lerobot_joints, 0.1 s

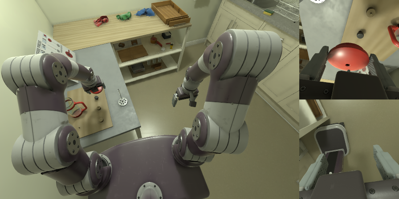R joints 19 -1 27 124 0 30 -19, 309 -274 205, 0 0 -100, 0 -100 0, 94. L joints -1 17 31 94 -19 18 -148, 522 207 195, 35 10 -93, -26 97 0, 81. Torso joints 789. Base. Camera 9 -15 800, 51 -11 -85, -22 -98 0
{"right_j1.pos": 18.8, "right_j2.pos": -1.0, "right_j3.pos": 27.4, "right_j4.pos": 124.0, "right_j5.pos": -0.1, "right_j6.pos": 29.7, "right_j7.pos": -18.7, "right_grip.pos": 100, "left_j1.pos": -0.5, "left_j2.pos": 16.7, "left_j3.pos": 31.2, "left_j4.pos": 93.8, "left_j5.pos": -18.9, "left_j6.pos": 18.3, "left_j7.pos": -147.6, "left_grip.pos": 86, "t1.pos": 788.6, "forward.pos": 0.0, "left.pos": 0.0, "turn_left.pos": 0.0}

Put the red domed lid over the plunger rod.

{"right_j1.pos": 18.8, "right_j2.pos": -1.0, "right_j3.pos": 27.4, "right_j4.pos": 124.0, "right_j5.pos": 0.0, "right_j6.pos": 29.6, "right_j7.pos": -18.9, "right_grip.pos": 100, "left_j1.pos": -6.7, "left_j2.pos": 9.4, "left_j3.pos": 33.2, "left_j4.pos": 101.5, "left_j5.pos": -19.8, "left_j6.pos": 16.7, "left_j7.pos": -146.0, "left_grip.pos": 75, "t1.pos": 788.5, "forward.pos": 0.0, "left.pos": 0.1, "turn_left.pos": 0.0}
